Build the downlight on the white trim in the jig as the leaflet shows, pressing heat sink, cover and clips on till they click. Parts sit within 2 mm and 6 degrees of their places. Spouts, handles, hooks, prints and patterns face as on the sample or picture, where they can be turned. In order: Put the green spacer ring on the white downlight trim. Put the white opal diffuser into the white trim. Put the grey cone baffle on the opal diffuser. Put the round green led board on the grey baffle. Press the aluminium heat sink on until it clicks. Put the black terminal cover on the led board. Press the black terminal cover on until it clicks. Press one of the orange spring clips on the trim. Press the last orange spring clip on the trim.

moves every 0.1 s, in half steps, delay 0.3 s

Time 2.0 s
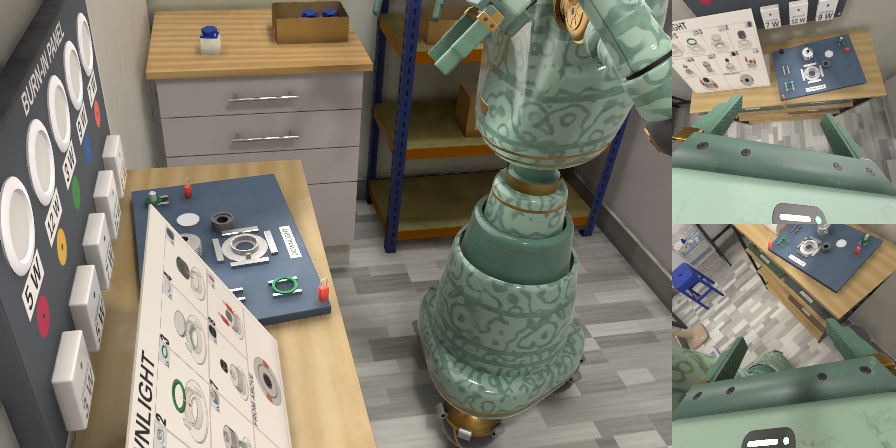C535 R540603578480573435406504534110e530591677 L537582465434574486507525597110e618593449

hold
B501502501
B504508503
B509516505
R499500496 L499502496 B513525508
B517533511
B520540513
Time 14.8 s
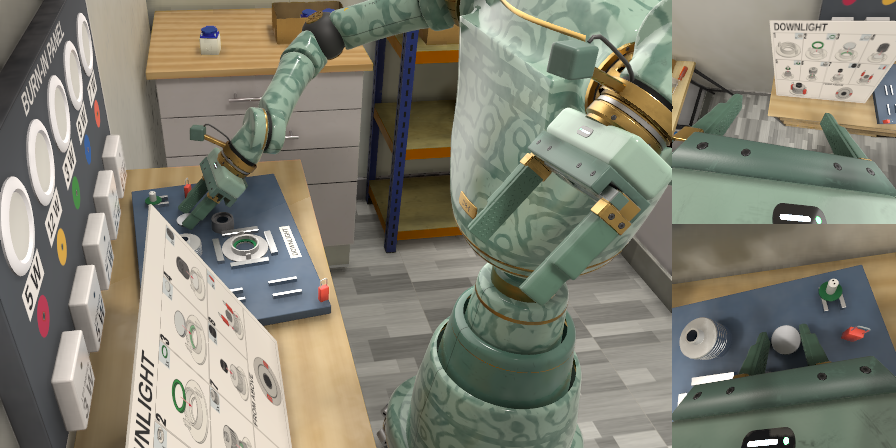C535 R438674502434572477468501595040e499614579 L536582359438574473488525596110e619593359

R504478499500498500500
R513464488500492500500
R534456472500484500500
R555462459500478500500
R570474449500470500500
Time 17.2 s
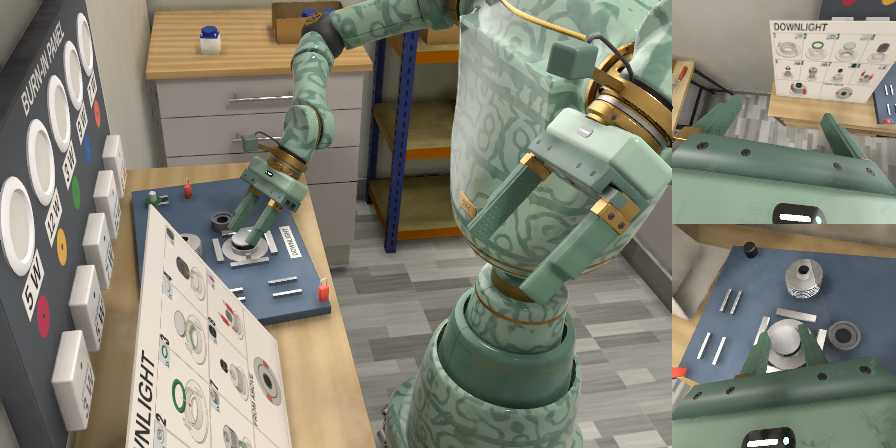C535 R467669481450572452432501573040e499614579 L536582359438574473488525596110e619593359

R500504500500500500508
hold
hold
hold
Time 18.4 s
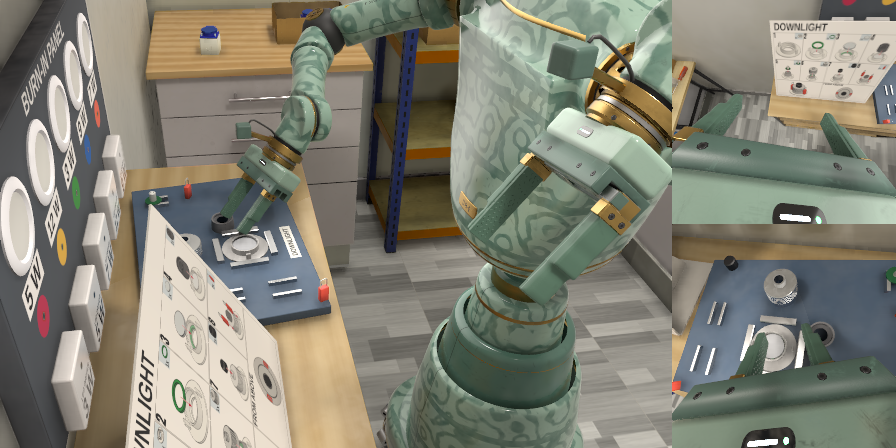C535 R462665489444573461443501583050e500612581 L536582359438574473488525596110e619593359

R495514510
R500504503501502501500
hold
hold
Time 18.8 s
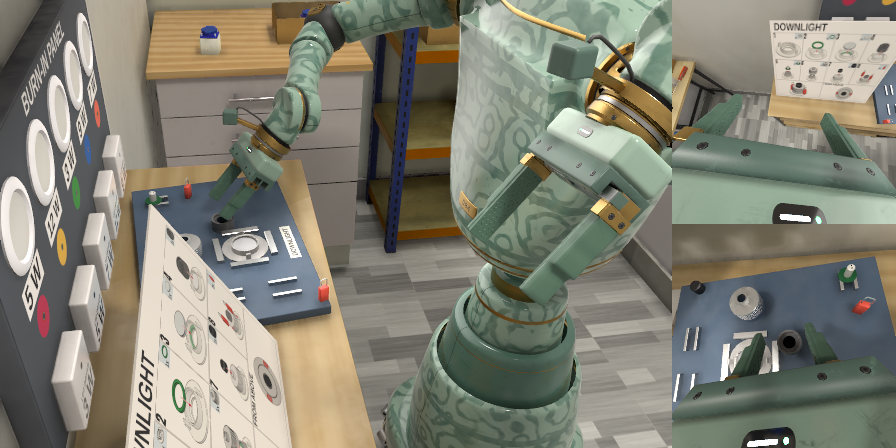C535 R455664497438574472459501591056e500611583 L536582359438574473488525596110e619593359

R500504500
R500510500
R500518500
R501522499
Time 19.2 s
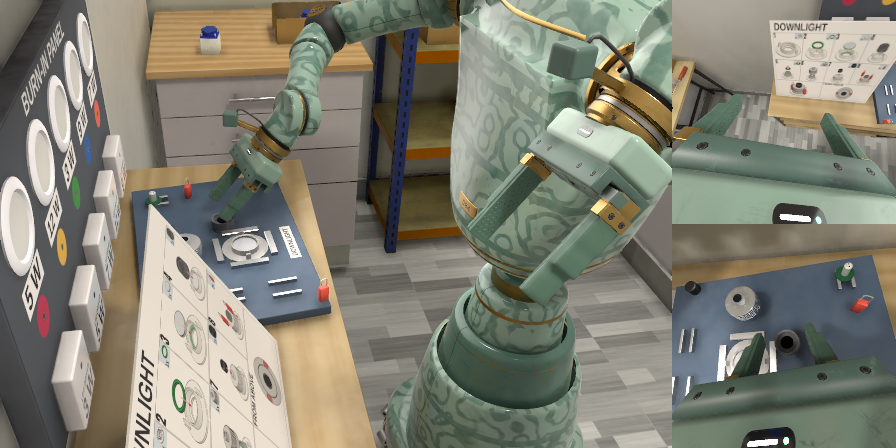C535 R455665498438573473460500592056e500612583 L536582359438574473488525596110e619593359

R501524499
R500520500
R500514500
R501508501
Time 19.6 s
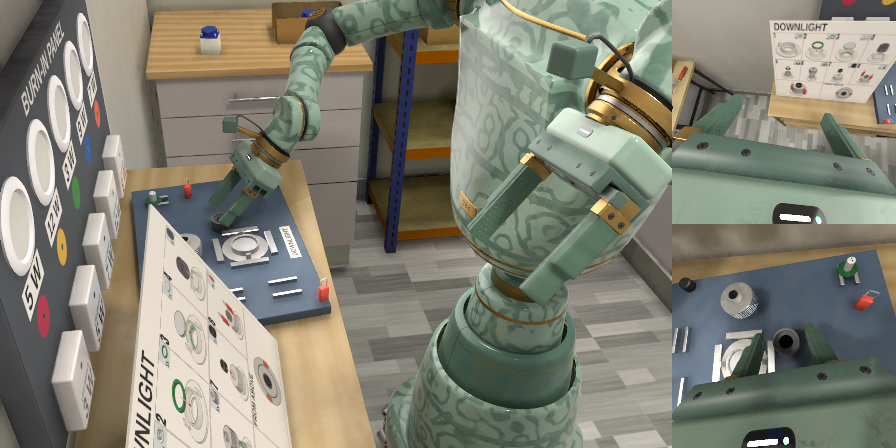C535 R455668497438574473460500592056e501613582 L536582359438574473488525596110e619593359

hold
hold
R500498500499500501480
hold
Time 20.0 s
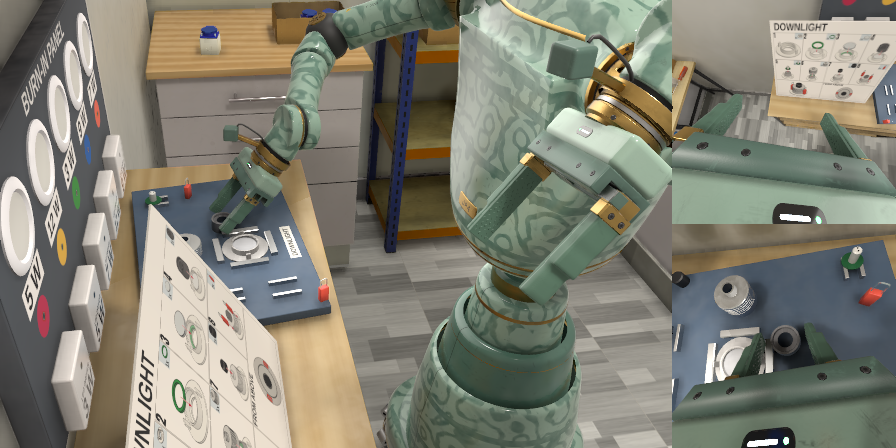C535 R455672497438573473460500592056e501615582 L536582359438574473488525596110e619593359

hold
hold
R501496499
R503482497
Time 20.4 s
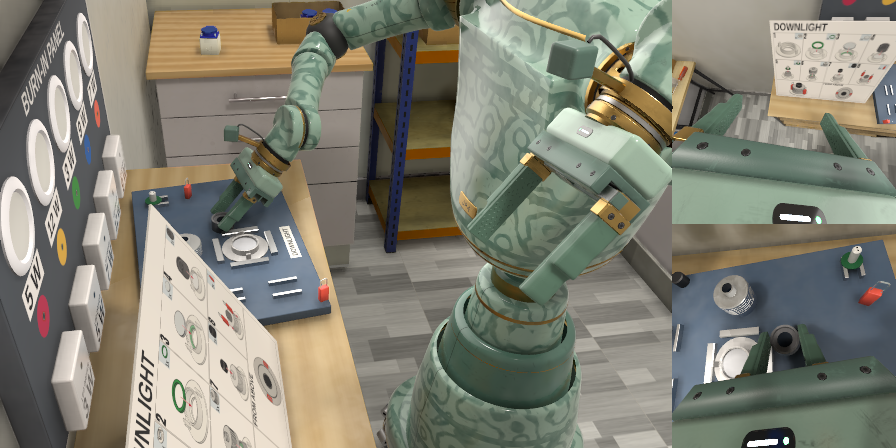C535 R455672497437573473460500592039e501615582 L536582359438574473488525596110e619593359

R506468492500498500500
R523460469499496499500e485484486
R539462447500492500500
R549474435500492500500
R548490436501492499500
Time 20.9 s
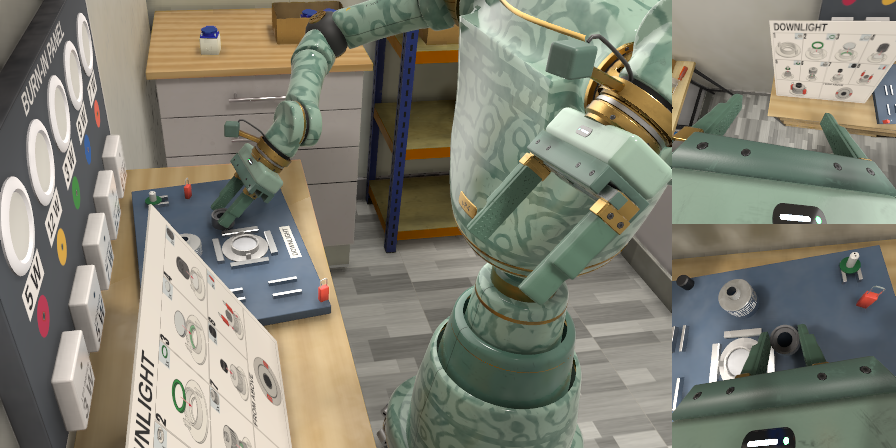C535 R455669497438573472460500592039e501614582 L536582359438574473488525596110e619593359

R535506455500494500500
R520518477500496500500
R509516492
hold
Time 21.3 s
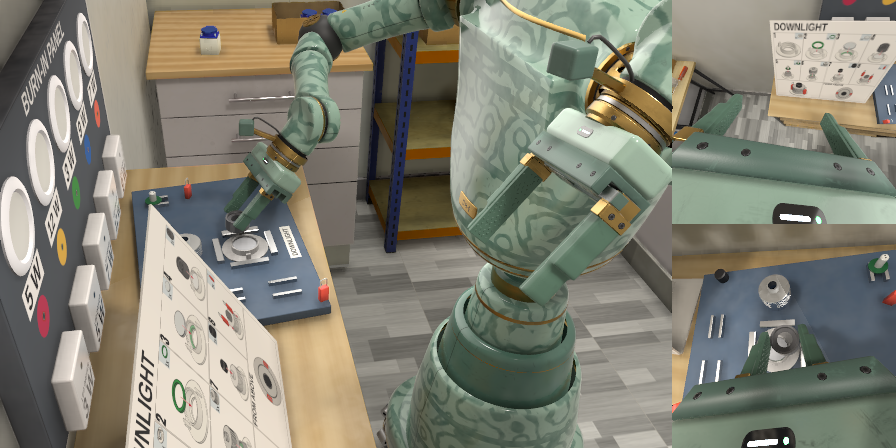C535 R464663485439573469455500589039e498614574 L536582359438574473488525596110e619593359

R500500500
hold
hold
R499500501
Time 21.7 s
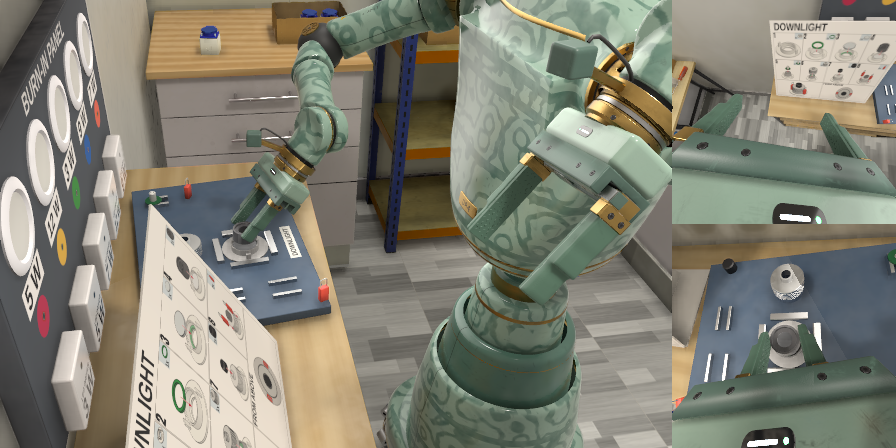C535 R467666482440573468453500588039e498617571 L536582359438574473488525596110e619593359

R499504501
R499508501
R500512500
R500512500
R501510501
R501506501
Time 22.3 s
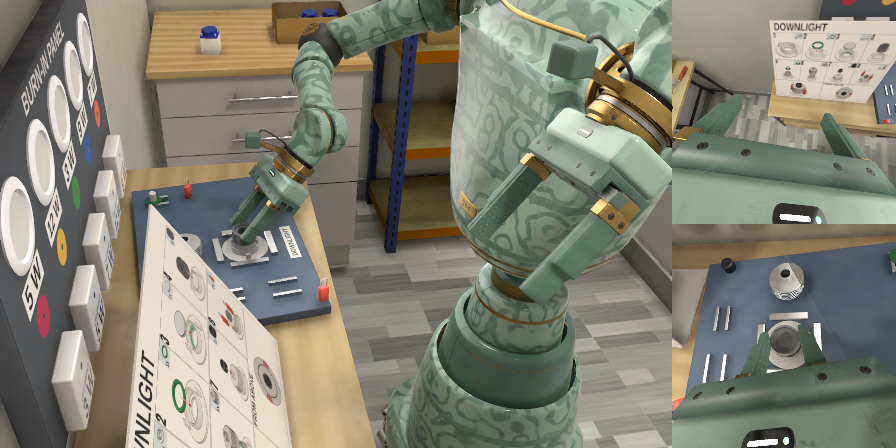C535 R466667482440573468453500588039e498617572 L536582359438574473488525596110e619593359

R501504501500500500508
hold
hold
R500498500
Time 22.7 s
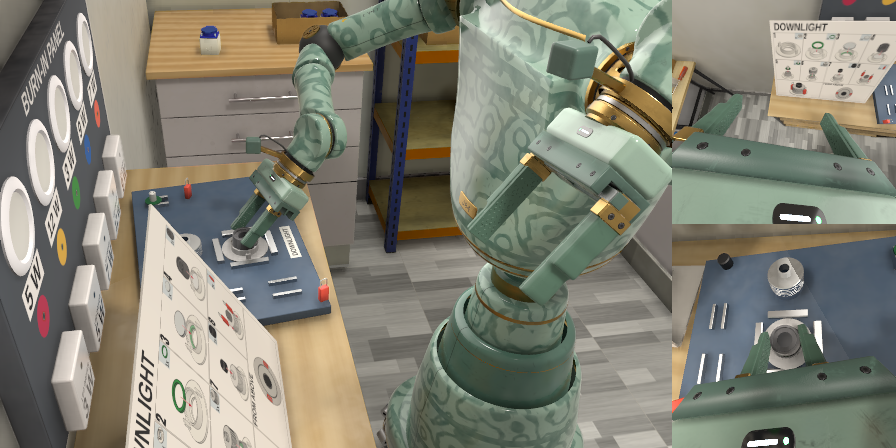C535 R466669482440573468453500588039e499618571 L536582359438574473488525596110e619593359

hold
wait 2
R499480501
R496462504500502500500
R479448516500510500500
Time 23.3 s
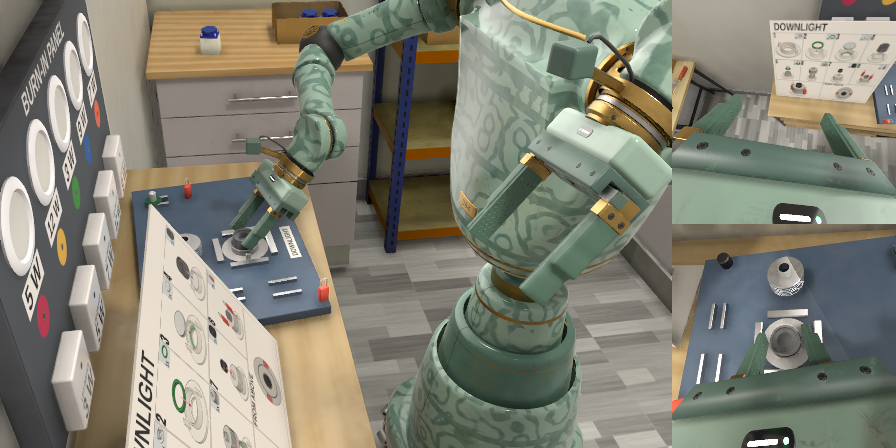C535 R466669482440573468453500588047e499618571 L536582359438574473488525596110e619593359

R461450529500520500481
R441468545500530503500
R429492552500536503500
R421504559500538503500
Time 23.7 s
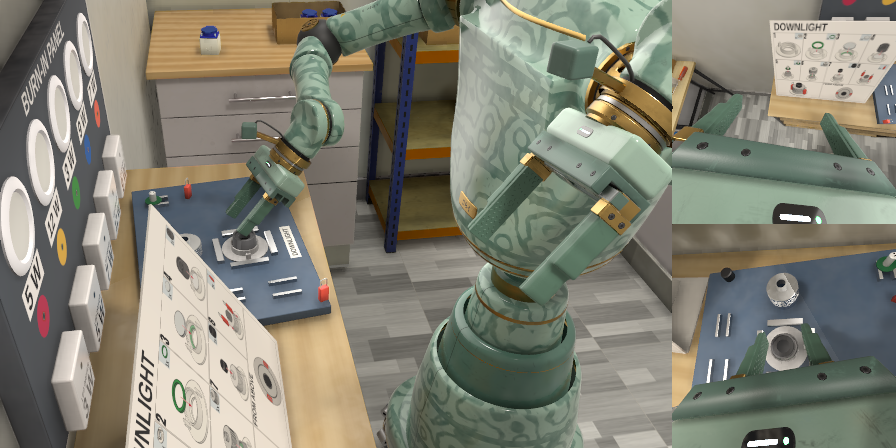C535 R463661484438573471457500591047e497615572 L536582359438574473488525596110e619593359

R421508559500538503500
R423510561500540503500
R426508558501540501500
R426508558501538501500
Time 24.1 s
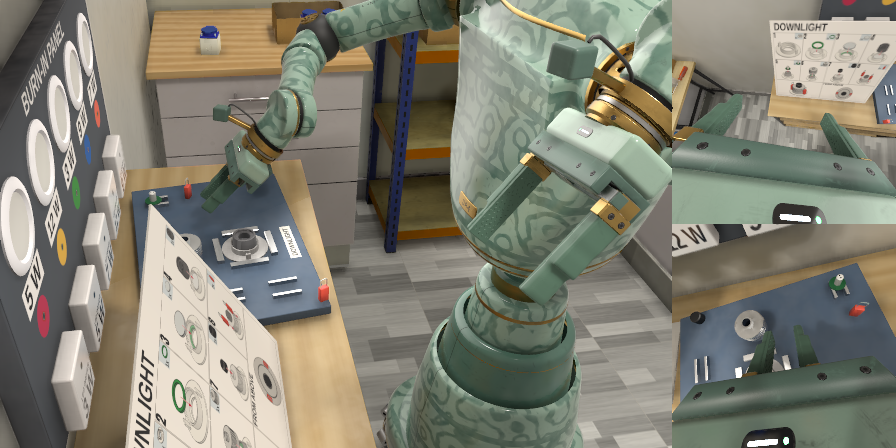C535 R448660495432572487481500598028e497613573 L536582359438574473488525596110e619593359

R426508558500538503500
R432508555500536503500
R441506547500532503500
R457504536499524501500
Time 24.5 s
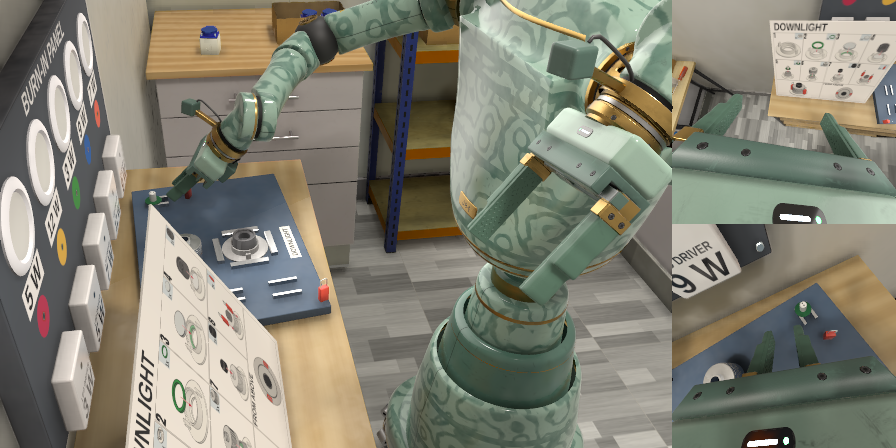C535 R432662507431572507509499600028e496613571 L536582359438574473488525596110e619593359

R473504524499516501500
R488502511
R497500503
hold
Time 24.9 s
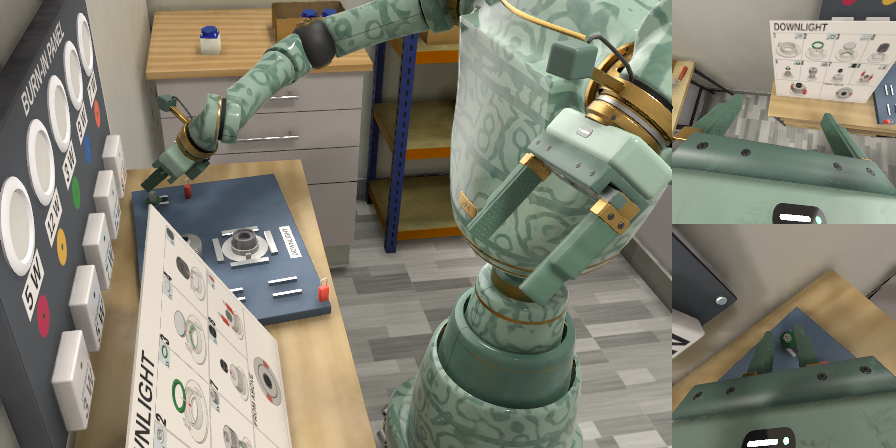C535 R420663516433571521530500595028e495613566 L536582359438574473488525596110e619593359

hold
R500502500
R499508499
R499516499503500500500
R499520499
R500522500
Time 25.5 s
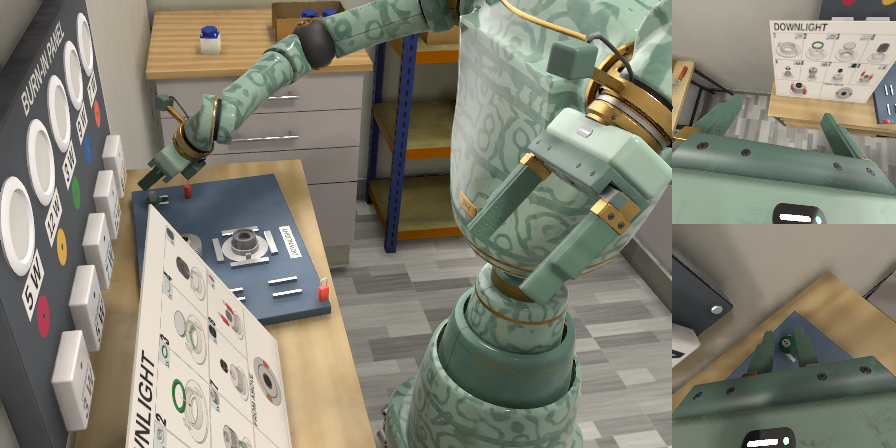C535 R419664516433571522532500595028e494613565 L536582359438574473488525596110e619593359

R500520500
R500512500
R500506500
hold
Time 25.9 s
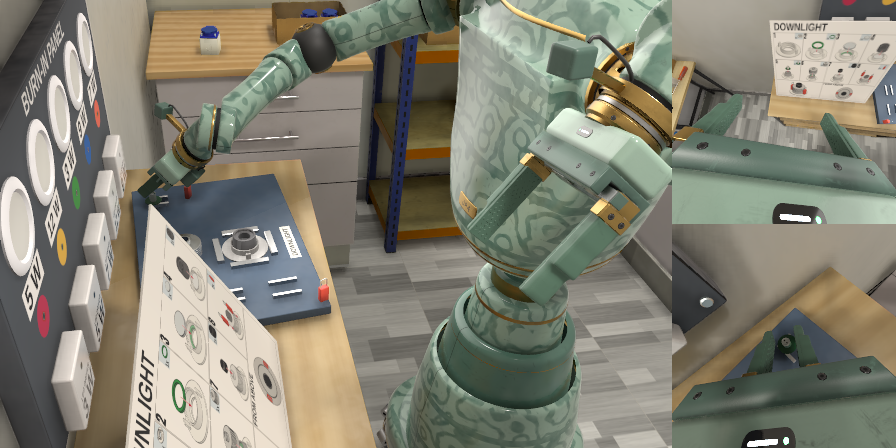C535 R419668516433571523532499595028e495614563 L536582359438574473488525596110e619593359

hold
R501500501500500500482
hold
hold
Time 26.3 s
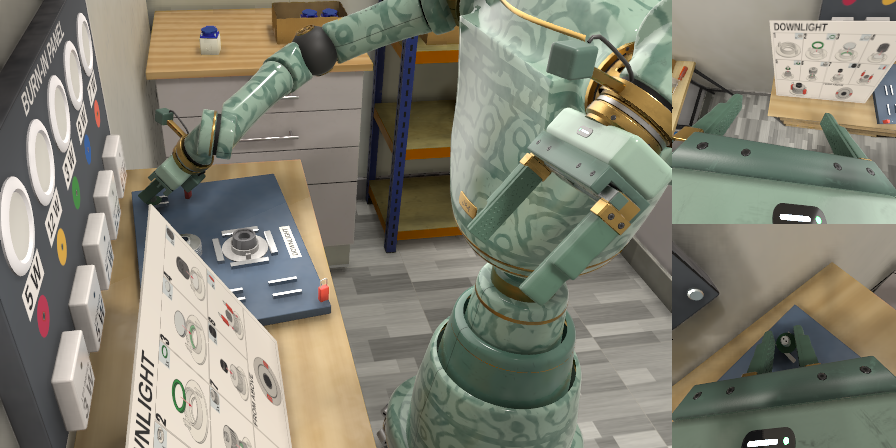C535 R419670516433570523532499595028e495615563 L536582359438574473488525596110e619593359

R500498500500500500497
R501496499
R504480496500496500500
R510468494500490500500
R521470484499480501500
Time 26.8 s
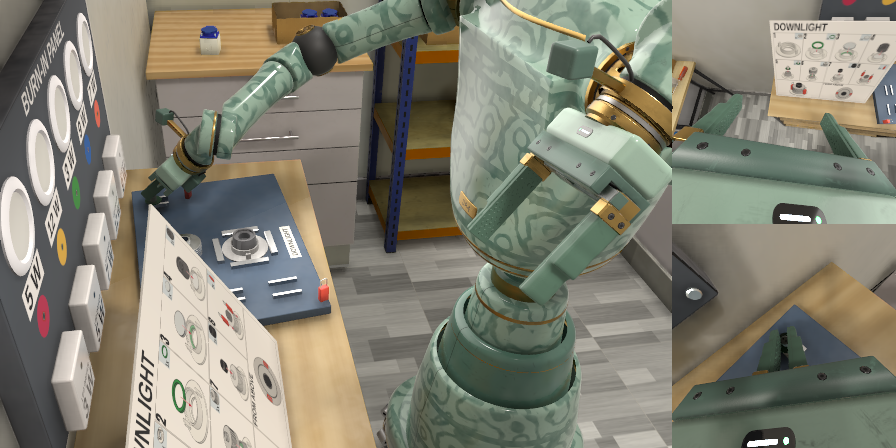C535 R419670516433570523532499595011e495615563 L536582359438574473488525596110e619593359

R531482472500468500500e503486540
R539492465500460500500e505486541
R542492466500460500500
R543494464499460499500
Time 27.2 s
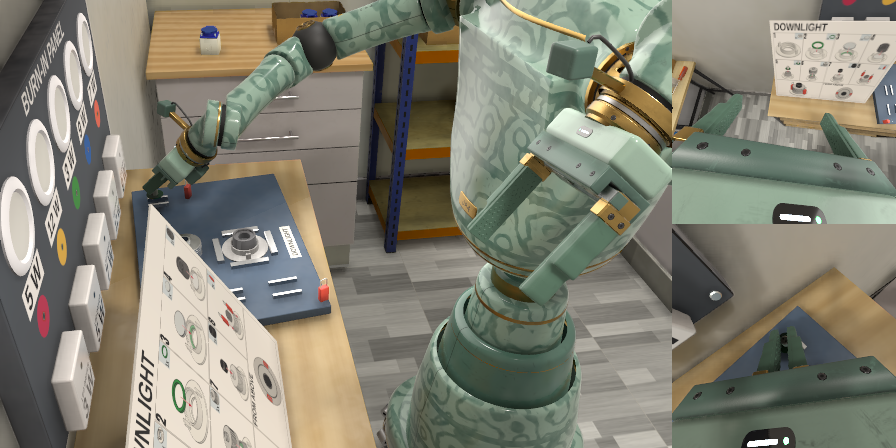C535 R421665514431570518525500597011e495614566 L536582359438574473488525596110e619593359

R543494464499460499500
R542494466500458500500
R543494467500458500500
R545494466500460500500
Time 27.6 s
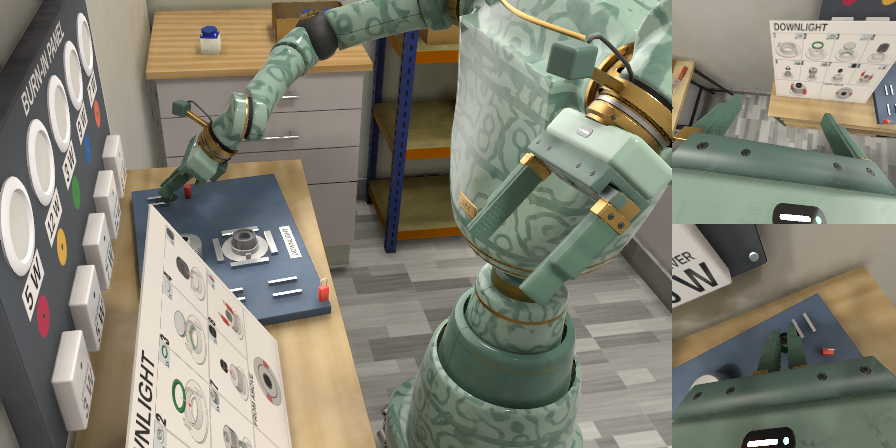C535 R430664507429571498496500600011e496611574 L536582359438574473488525596110e619593359

R545492466500460500500
R545492466500460500500
R545492466499460499500
R546492467499460499500
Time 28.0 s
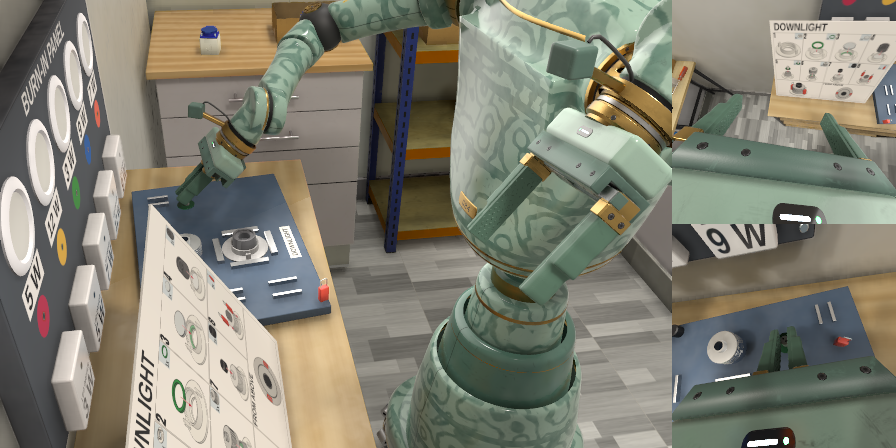C535 R439662500433571477468500595011e498609580 L536582359438574473488525596110e619593359

R546494467500458500500
R547494466500458500500
R546492467499460499500
R549492467499460499500
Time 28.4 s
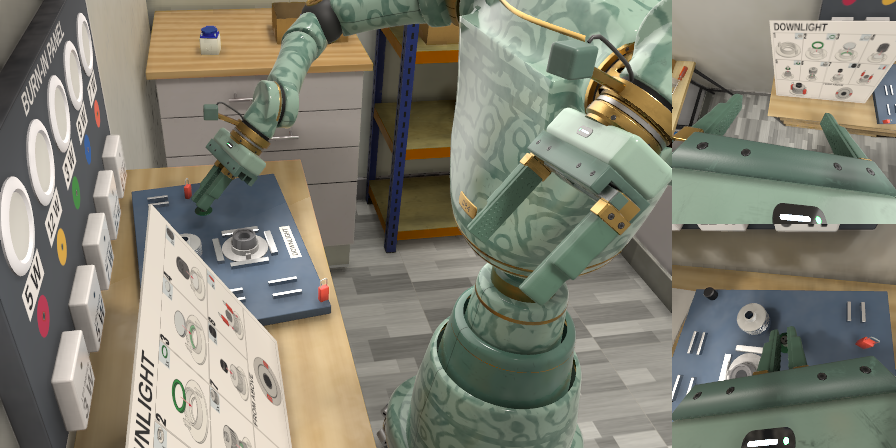C535 R448661493442571459442500581011e499607584 L536582359438574473488525596110e619593359

R547492469500460500500
R546494470500462500500
R541496474500466500500
R529508482500476500500
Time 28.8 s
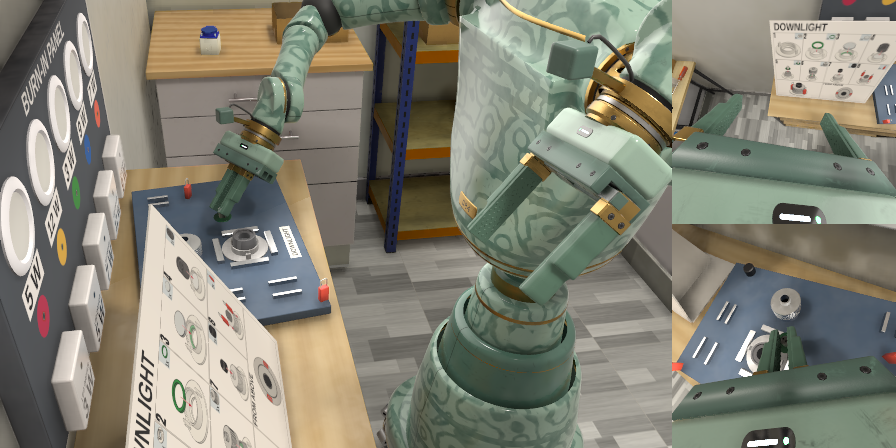C535 R458660487457571444421500561011e499604586 L536582359438574473488525596110e619593359

R516518491500486500500
R507516496
hold
hold
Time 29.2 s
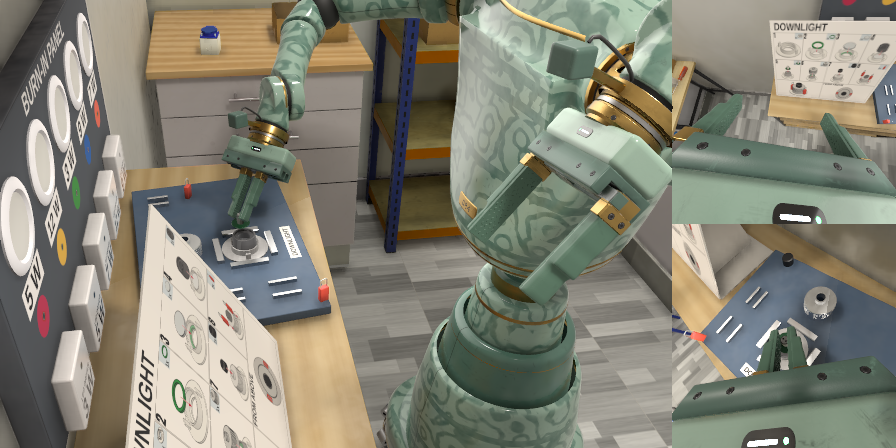C535 R467660481471571435409500541011e497601585 L536582359438574473488525596110e619593359

hold
R501502501
R501504501
R501508501
R500510500
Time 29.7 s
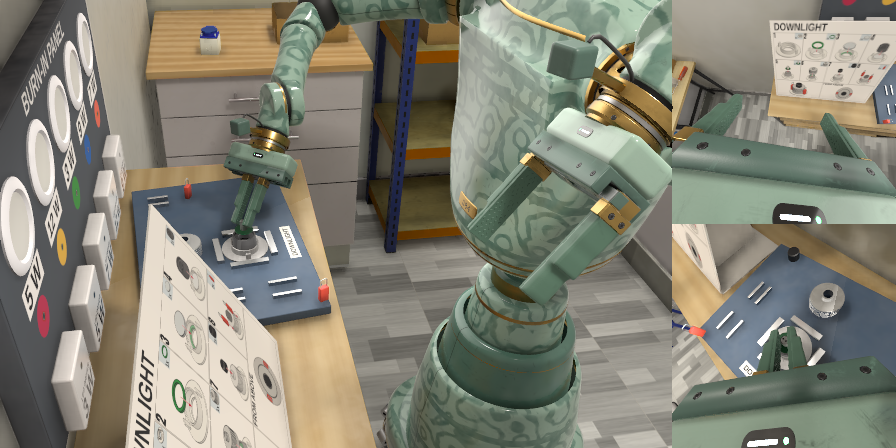C535 R467662481473571435408500539011e497601585 L536582359438574473488525596110e619593359

R500512500
R499510501
R500508503
R501504501500500500509
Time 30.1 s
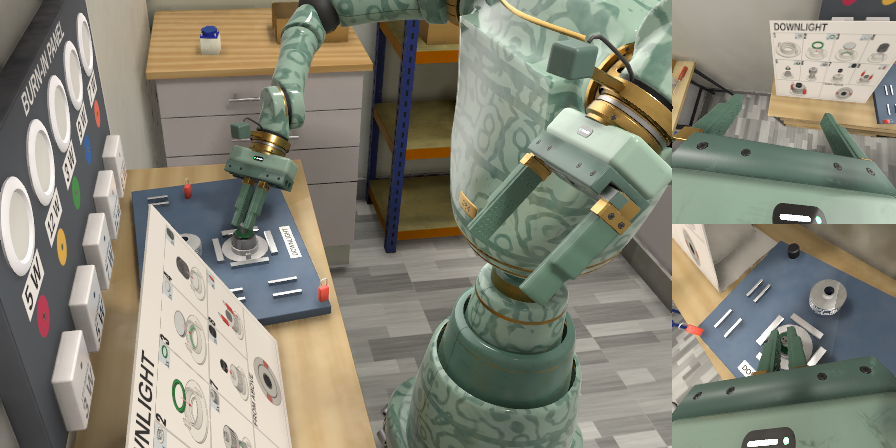C535 R468664481473571435408500539011e497602584 L536582359438574473488525596110e619593359

hold
hold
hold
hold
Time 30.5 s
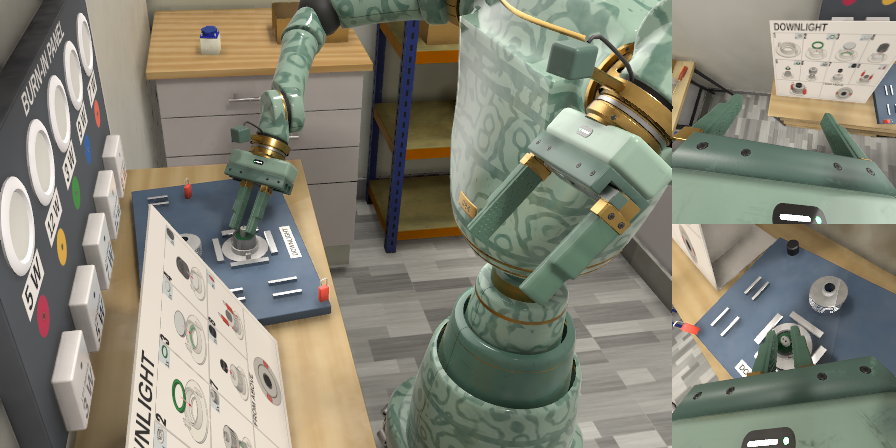C535 R467665481473571435408500539020e497603584 L536582359438574473488525596110e619593359

hold
R500484500
R493470498500502500500
R472458493500510500500
R450458486500518500500
R429472480500526500500
R416488475501530499516
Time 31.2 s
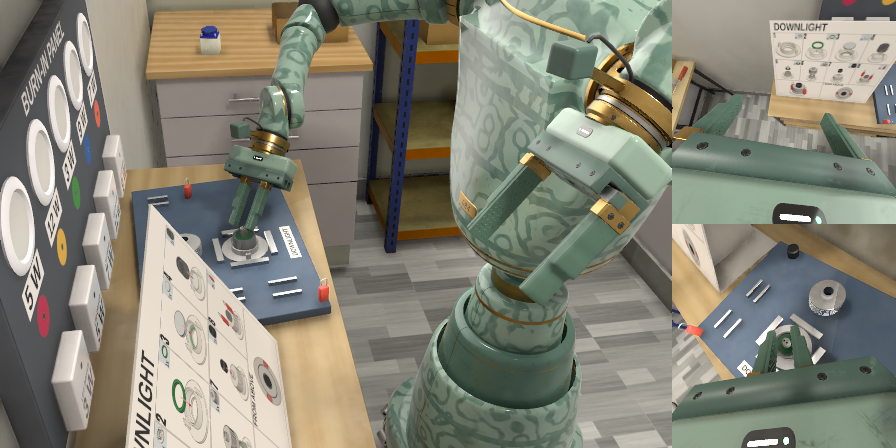C535 R467662481472571435408500539020e497602584 L536582359438574473488525596110e619593359

R418498477501530499500
R430502482500526500500
R454512490500518500500
R479518497
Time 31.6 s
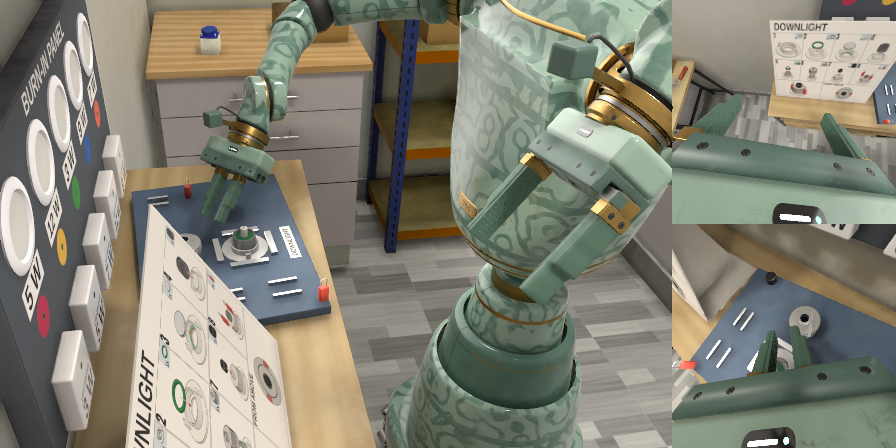C535 R453657477462571441416500554022e493600577 L536582359438574473488525596110e619593359

R494514500
hold
hold
R500498500
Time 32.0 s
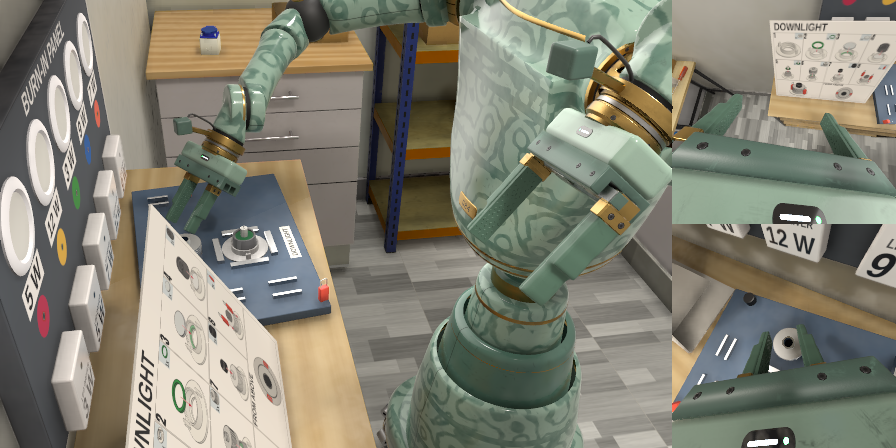C535 R443659474456572446423501564036e491602570 L536582359438574473488525596110e619593359

hold
R500502500499502501500
R501508499
R501516499
R500520500
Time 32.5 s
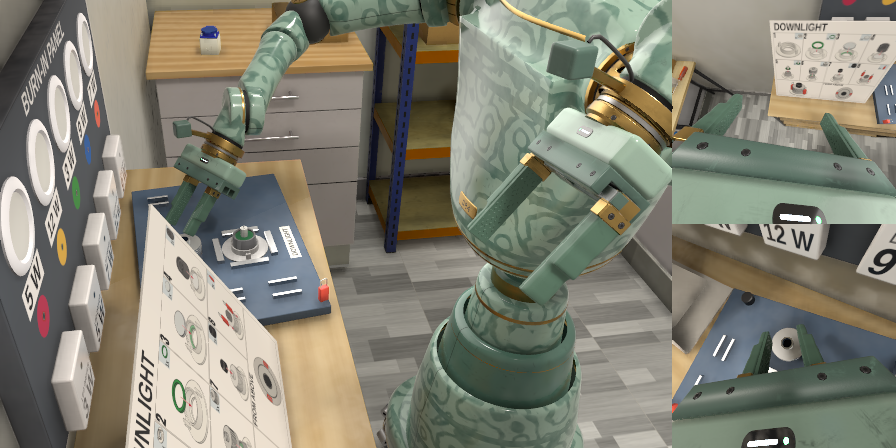C535 R443660474455572446423500564036e492602570 L536582359438574473488525596110e619593359

R501522501
R501520501
R500512500
R500506500
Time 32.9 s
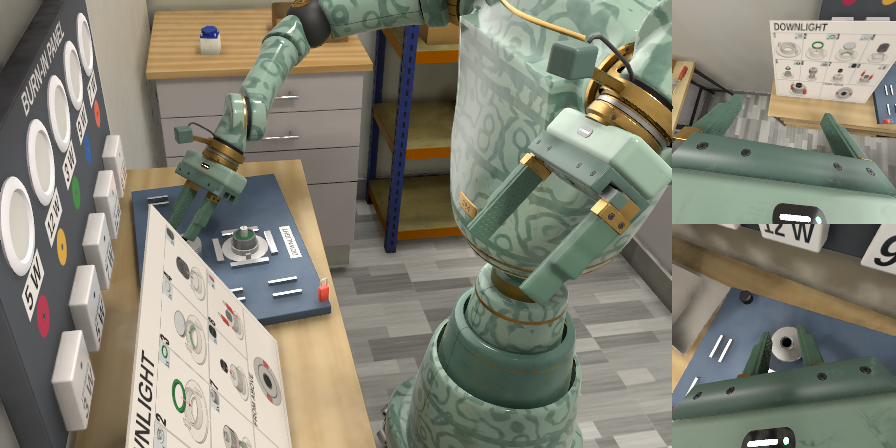C535 R443662474455571446424501565036e492604569 L536582359438574473488525596110e619593359

hold
hold
R501500501501500501479
hold
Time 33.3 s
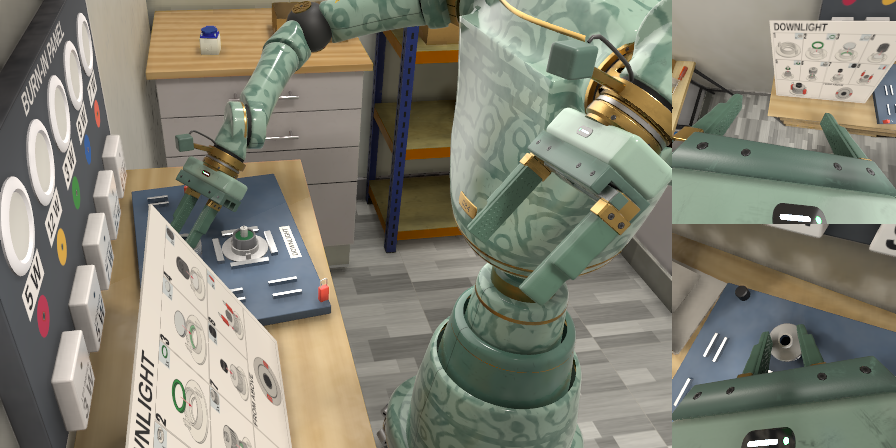C535 R443666474455571446424501565036e492606569 L536582359438574473488525596110e619593359

R500500500500500500500
hold
R501496499
R506482500500502500495
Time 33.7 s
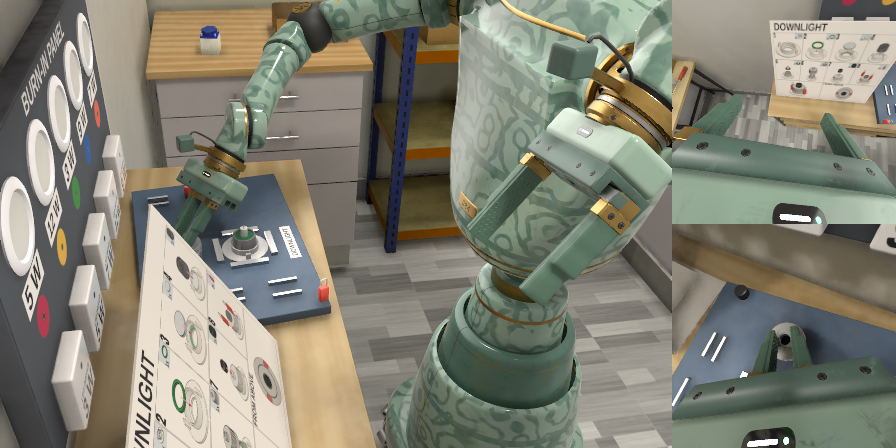C535 R443666474454571447424500565019e492606569 L536582359438574473488525596110e619593359

R514464504
R539450514500506500500
R567444521500508500500
R584446525500510500500
